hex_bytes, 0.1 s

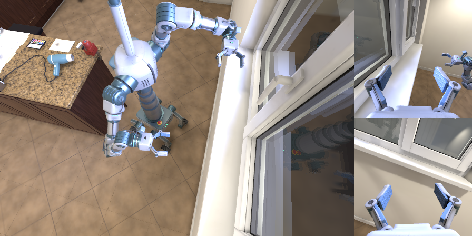R -72 774 203, 99 7 -10, -7 -35 -94, 96. L 224 634 532, -4 9 -100, -100 -9 3, 96. Base. Camera 1920, -4 92 40, 100 4 0

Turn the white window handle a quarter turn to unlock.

80080080080080080000080080080080080080000080D74A888
